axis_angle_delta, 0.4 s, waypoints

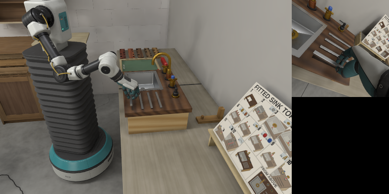R 580 -318 194, -1 5 -100, 96 26 0, 7, tips 15 35 124, 25 57 125, 6 57 125, -10 43 56, -22 41 51. Base. Camera 837 -1220 786, -16 83 -54, 98 20 1

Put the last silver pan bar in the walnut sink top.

position: 0.5 0.2 -1.7; rotation: 0.03 -0.39 0.92 2.7; gripper: 0.0; thumb: 0.2 1.9 -0.7; index: -0.2 -1.0 -0.4; middle: -0.1 -0.9 -0.4; ring: 0.0 -0.1 0.0; little: 0.0 0.0 0.0
base: 0.0 0.0 0.0
